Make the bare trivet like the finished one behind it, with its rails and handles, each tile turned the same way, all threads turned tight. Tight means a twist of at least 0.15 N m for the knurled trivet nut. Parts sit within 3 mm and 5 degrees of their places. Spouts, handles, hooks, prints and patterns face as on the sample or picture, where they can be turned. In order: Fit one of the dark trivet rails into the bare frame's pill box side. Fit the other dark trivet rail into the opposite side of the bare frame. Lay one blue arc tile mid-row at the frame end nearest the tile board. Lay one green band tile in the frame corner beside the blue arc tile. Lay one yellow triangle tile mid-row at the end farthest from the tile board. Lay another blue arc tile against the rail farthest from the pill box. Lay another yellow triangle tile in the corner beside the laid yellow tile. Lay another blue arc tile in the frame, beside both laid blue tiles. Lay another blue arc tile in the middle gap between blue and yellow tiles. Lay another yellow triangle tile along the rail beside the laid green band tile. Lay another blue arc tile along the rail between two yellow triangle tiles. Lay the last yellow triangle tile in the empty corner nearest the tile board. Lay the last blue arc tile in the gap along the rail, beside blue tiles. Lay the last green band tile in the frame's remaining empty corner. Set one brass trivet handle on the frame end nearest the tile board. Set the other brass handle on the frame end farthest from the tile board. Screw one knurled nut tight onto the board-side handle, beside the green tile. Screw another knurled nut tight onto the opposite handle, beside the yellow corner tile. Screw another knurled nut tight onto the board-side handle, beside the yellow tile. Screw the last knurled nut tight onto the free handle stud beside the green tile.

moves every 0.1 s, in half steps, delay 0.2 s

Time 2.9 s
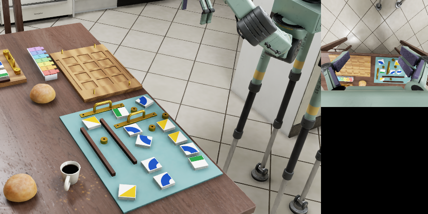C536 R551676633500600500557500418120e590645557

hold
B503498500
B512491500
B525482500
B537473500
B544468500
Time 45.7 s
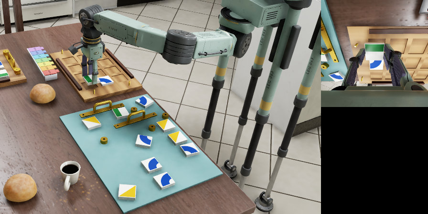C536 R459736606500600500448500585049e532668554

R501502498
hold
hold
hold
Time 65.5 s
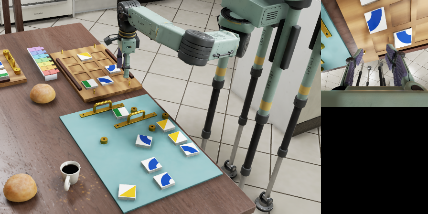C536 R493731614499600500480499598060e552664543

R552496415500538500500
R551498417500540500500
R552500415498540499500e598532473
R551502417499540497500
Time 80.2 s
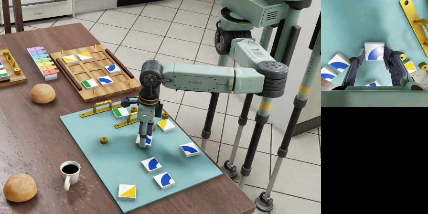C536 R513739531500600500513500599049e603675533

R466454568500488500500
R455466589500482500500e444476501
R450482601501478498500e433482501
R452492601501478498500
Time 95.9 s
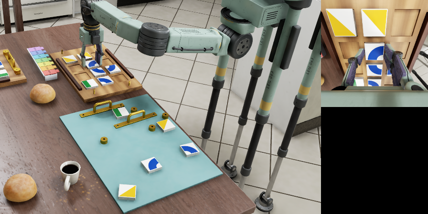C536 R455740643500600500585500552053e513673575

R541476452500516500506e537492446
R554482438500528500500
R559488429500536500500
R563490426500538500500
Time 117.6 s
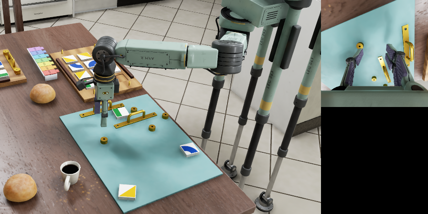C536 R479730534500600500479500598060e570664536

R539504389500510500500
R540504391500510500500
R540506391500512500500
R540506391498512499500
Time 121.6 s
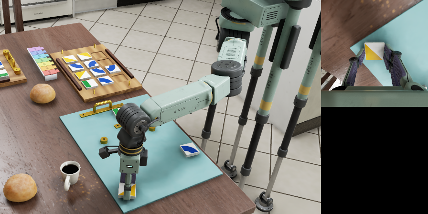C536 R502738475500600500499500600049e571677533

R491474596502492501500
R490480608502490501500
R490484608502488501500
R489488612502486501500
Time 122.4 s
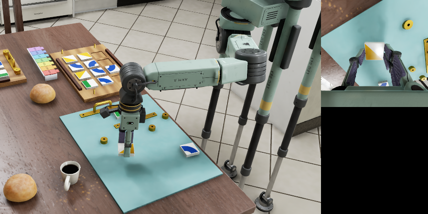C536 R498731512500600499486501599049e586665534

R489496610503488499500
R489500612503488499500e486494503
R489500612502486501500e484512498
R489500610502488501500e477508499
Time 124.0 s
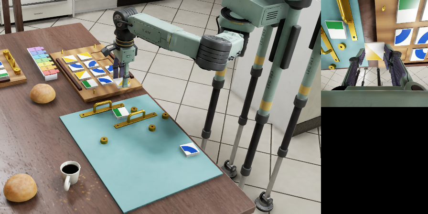C536 R488731607500600500452500588049e552663543

R493520571
R495522548502498501500
R498522525
R498516510
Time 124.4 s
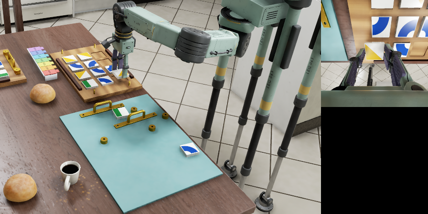C536 R486735622500600499448501585049e539662550

R499508502
hold
hold
hold
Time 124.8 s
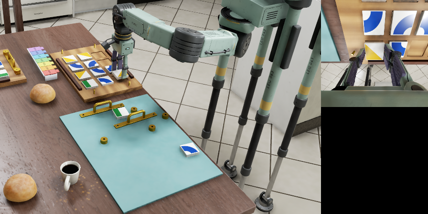C536 R486737624500600500448500585049e538664551

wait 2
R500502500
R500506500
R500510500
R500512500
R500512500
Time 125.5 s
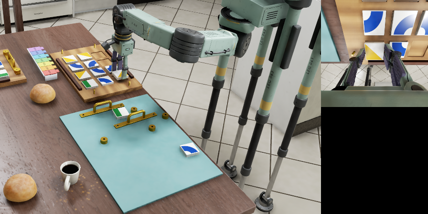C536 R486738623500600500448500585049e538664551

R502512501
R500510500
R500506500
hold
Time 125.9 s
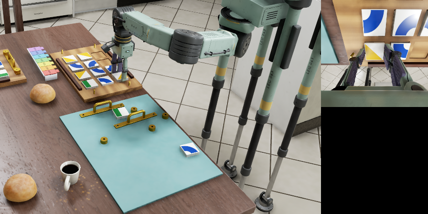C536 R486741624500600500448500585049e538665551

hold
R500502500500500500510
R500502500500500500504
hold
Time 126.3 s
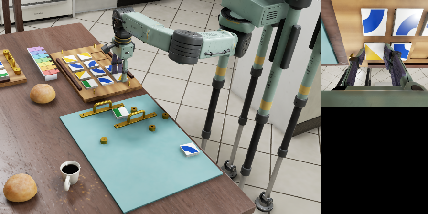C536 R486741623500600500448500585050e537665551

hold
R500496500
R500486500
R502474496
R511462483
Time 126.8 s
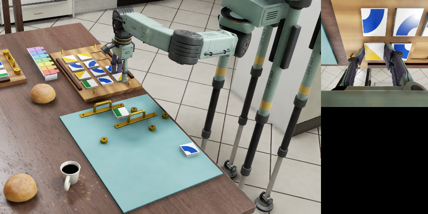C536 R486740624500600500448500585053e538665551

R523458464
R539472436500502500500
R553490418500502500507
R559498410501502498500
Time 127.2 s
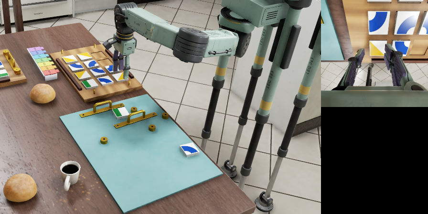C536 R490733619500600500448500585053e547661546

R560500408501504498500e611516450
R561500404e617520457
R561502404498504499500
R558500405
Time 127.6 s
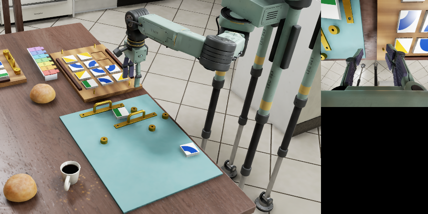C536 R504733597500600501450499587060e570664536

R560500406498504499500
R560500406
R560500406
R560500406501502498500
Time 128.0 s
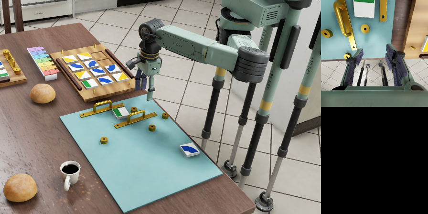C536 R516733578499600500452500588060e595667533

R560502406501504498500
R561502404498504499500e596524520
R560502406498504499500e588524523
R560502406
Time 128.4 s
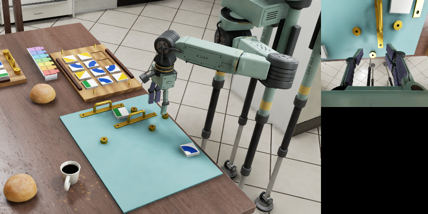C536 R528733561500600501454499589060e617671537

R558504405498502499500
R560506406498502499500
R559508410498504499500
R548508425
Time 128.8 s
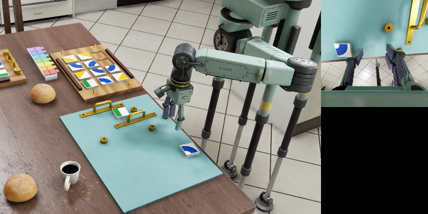C536 R540734542500600500456500590060e632675543

R539510436
R526512459
R517514475
R506512490
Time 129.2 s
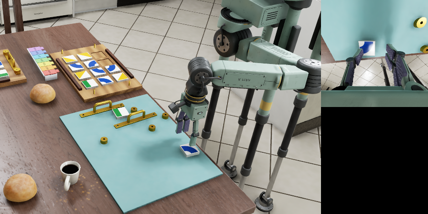C536 R551736527500600500457500590060e639678546

hold
R498502499
hold
hold
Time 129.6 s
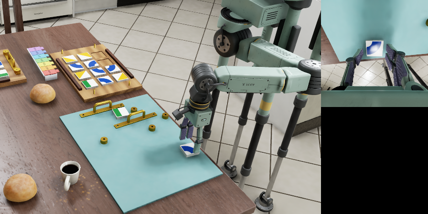C536 R552737525500600500457500590060e639679546

R500502500
R500512500
R500522500
R499526502
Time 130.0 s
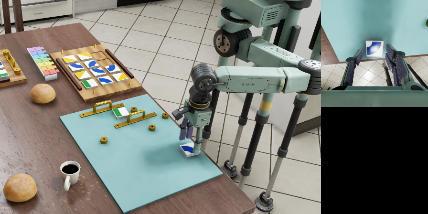C536 R551738525500600500457500590060e639679546

R500520500
R500512500
hold
hold
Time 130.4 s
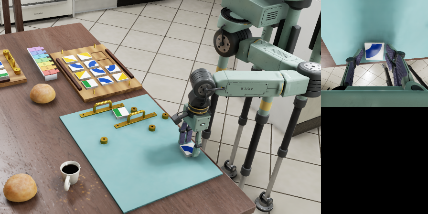C536 R551742525500600500457500590060e639681546

R500500500500502500484
hold
hold
hold
hold
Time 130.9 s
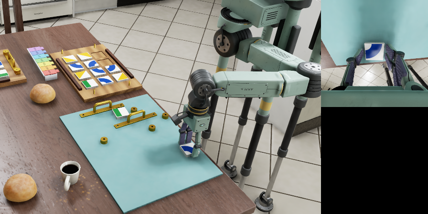C536 R551743525500600500458500591053e639681546

hold
R500500500500500500493
R500500500500500500504
R500498500
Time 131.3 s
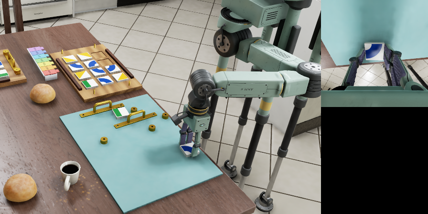C536 R551743525500600500458500591049e639681546

R500486500
R497476503
R486470523
R470470546500498500500
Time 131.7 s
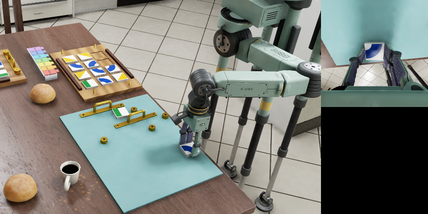C536 R551740526500600500458500591049e639680546

R455474572e465486481
R445482588
R439488596502498501500
R437490600502496501500
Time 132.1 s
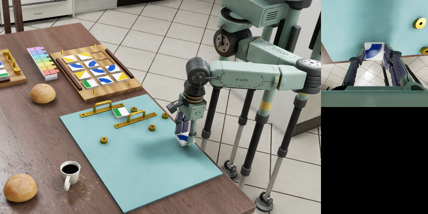C536 R543735538500600499457501590049e633676543

R437492600
R437494602502498501500
R436496599502498501500
R437496600502498501500
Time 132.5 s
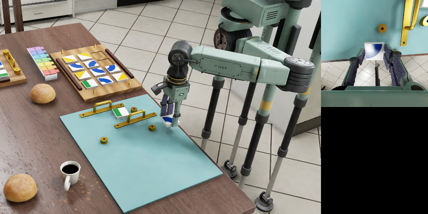C536 R530733559500600499455501589049e617672537

R437498600500498500500
R437498600500496500500
R437498600e376486501
R437498600502498501500
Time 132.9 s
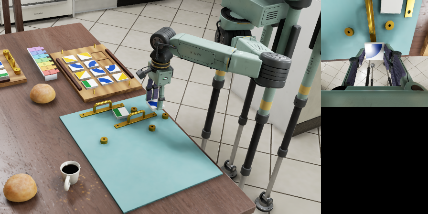C536 R518733576500600499454501589049e594666533

R436500599502498501500
R436500597502496501500
R438500598
R437500600501498503500
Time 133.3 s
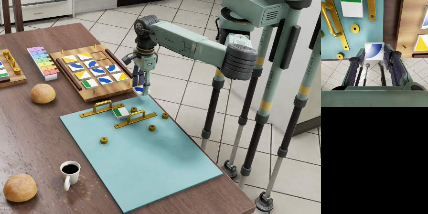C536 R505733597501600499452501588049e567663537

R438502598501498503500
R438502598
R437502600500498500500
R438504598500496500500e407506570
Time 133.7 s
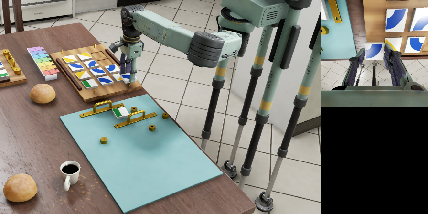C536 R490733620501600500450500587049e543661548

R438504598e411512576
R439506596501498503500
R446508584501498503500
R453508572
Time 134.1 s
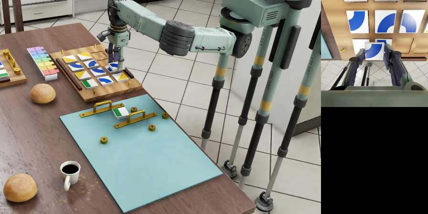C536 R477734640501600499448501585049e524663564

R468510547
R479512530
R490510513
R497508503
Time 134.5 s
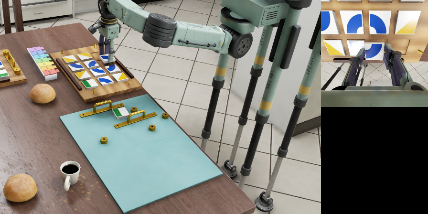C536 R470736651501600500448500585049e516665574

hold
hold
hold
hold
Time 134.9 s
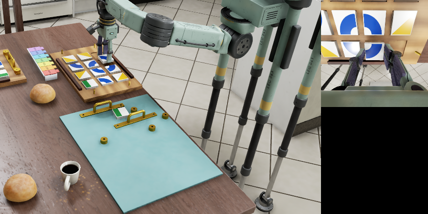C536 R469737652500600500448500585049e515665575

hold
R500502500
R500506500
R499510502
R499512502
R500512500
R500512500
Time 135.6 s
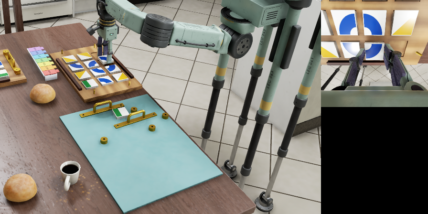C536 R469739652500600500448500585049e515666575

R500510500
R500506500
hold
hold
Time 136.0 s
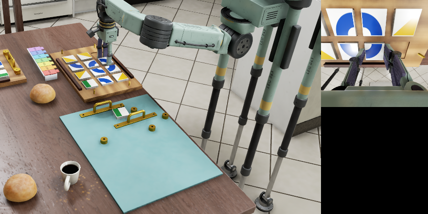C536 R469741652500600500448500585049e515667575

R501502498500500500510
R501502498500500500504
hold
hold
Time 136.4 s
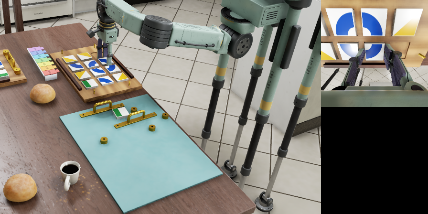C536 R469741651500600500448500585055e515667575

R499496502
R500486500
R500474496500498500500
R505466476500490500500
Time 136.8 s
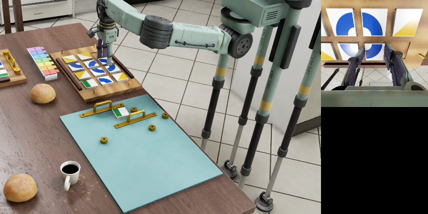C536 R469740652500600500448500585053e515667575

R510464454500482500500
R516468435500472500500
R518476425500464500500
R519486423500460500500
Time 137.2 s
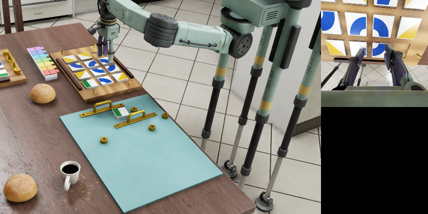C536 R471733643500600500438500578053e521662569

R519490421501460498500e550508441
R519492421501460498500e545528443
R519496421500460500500e550518447
R519498421498460499500
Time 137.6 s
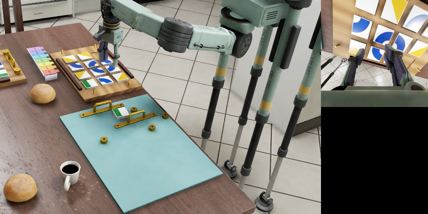C536 R475731627500600501418500557053e532663557

R520498420498460499500
R519500421501460498500
R520500420500460500500
R519500421498462499500
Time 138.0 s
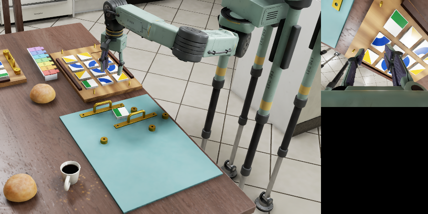C536 R480730611500600500405500532053e544662548

R519500421498460499500
R520500420501460498500
R520500420500460500500
R520500420498460499500e557500478
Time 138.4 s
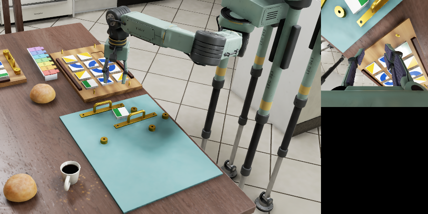C536 R484730593500600501400500501053e557660542

R520500420498460499500
R517500421500460500500
R519504423500462500500
R516514435500468500500
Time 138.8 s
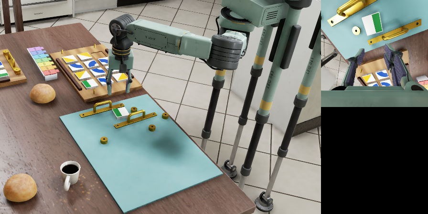C536 R489730577500600500404500472053e569660538

R514524445500474500500
R507532468498484499500
R503532486
R501520498
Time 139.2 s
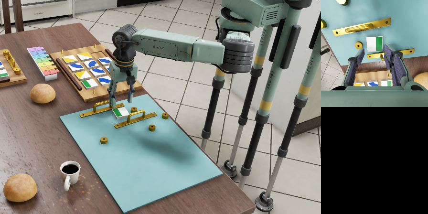C536 R491736567500600500410500457053e575661536

R500508500500500500500
R500502500
hold
hold
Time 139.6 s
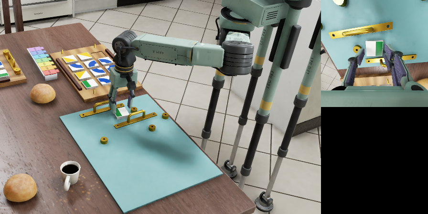C536 R491738567500600500410500457053e575662536

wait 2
R500510500
R500522500
R500526500
R500522500
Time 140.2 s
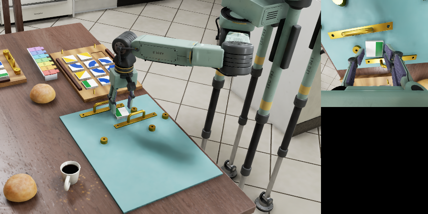C536 R491740567500600500410500457053e574663536

R500512500
hold
hold
R500500500500500500491
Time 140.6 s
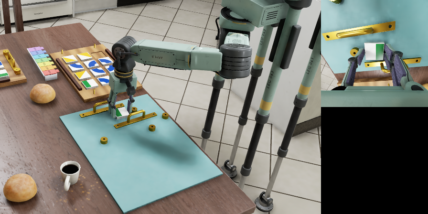C536 R491742567500600500410500457053e574664535

hold
hold
hold
hold
R500500500500500500493
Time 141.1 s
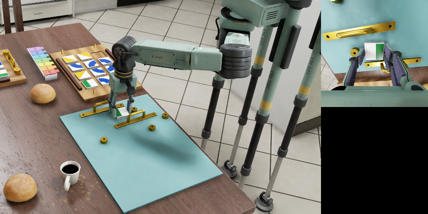C536 R491742567500600500410500457050e574664535

R500500500500500500504
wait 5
R500488500
R500474500
R498450504500506500500
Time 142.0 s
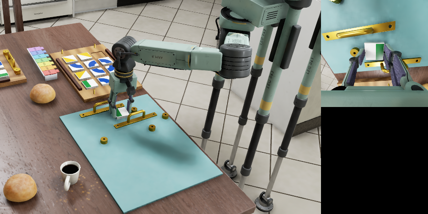C536 R491742567500600500410500457049e574664535

R497432512500512500500
R492436529500520500500
R487456549500526500500e470508505
R477478571500532500500e450532501
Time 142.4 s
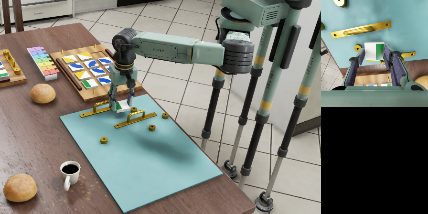C536 R491730570500600500407500464049e574659537

R472492588500536500500e434530508
R471498596500538500500
R473500597500540500500
R471500596502540501500
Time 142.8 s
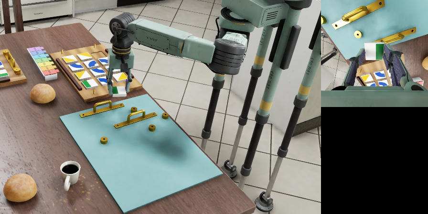C536 R485727587500600499401500489049e562663539

R471500596502538501500
R471500598500538500500
R472500599500540500500
R471500598500540500500
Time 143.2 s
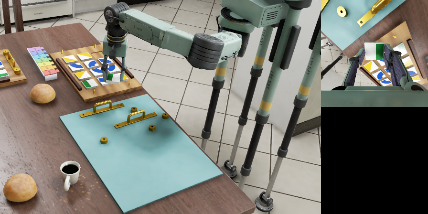C536 R480727604500600500401500513049e546663546

R472500594502538501500
R471500598502540501500e430514555
R471500598502538501500e432514561
R471500596500538500500e434514566
